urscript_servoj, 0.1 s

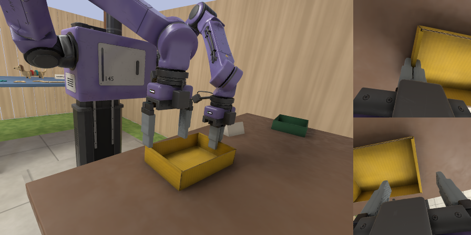R joints 132 20 44 98 -29 -74 77, 499 -98 96, 0 0 -100, -9 -100 0, 94. L joints 133 1 26 92 -12 -55 45, 523 94 35, 1 0 -100, -9 -100 0, 7. Torso joints 657. Base. Camera 772 -368 254, -65 71 -27, 72 69 10
servoj([2.2962, 0.3421, 0.7722, 1.7056, -0.5125, -1.2848, 1.3471]) # right
rq_move(0) # right
servoj([2.3173, 0.0169, 0.4469, 1.5988, -0.2100, -0.9635, 0.7929]) # left
rq_move(237) # left
set_torso([0.657])
set_base([0.000, 0.000, 0.0000])

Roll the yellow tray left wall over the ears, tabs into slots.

servoj([2.3080, 0.0160, 0.4463, 1.5929, -0.2104, -0.9629, 0.7901]) # left
rq_move(236) # left
set_base([0.000, 0.000, 0.0002])
